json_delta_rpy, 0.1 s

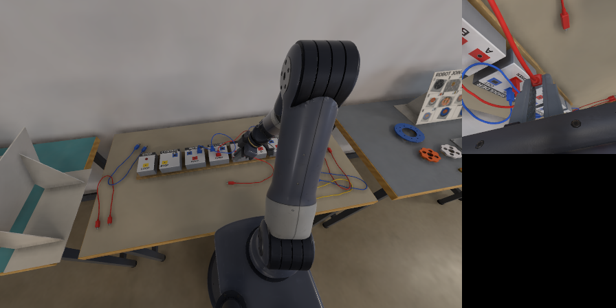R 445 39 141, 11 51 -85, -97 22 0, 12. Base. Head -10 54. Camera 13 141 770, 58 -10 -81, -18 -98 0

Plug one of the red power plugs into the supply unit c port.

{"arm": {"position": {"x": 4.5, "y": -4.9, "z": 11.1}, "rotation": {"roll": -4.0, "pitch": 0.9, "yaw": -0.2}, "grip": 0.00}}
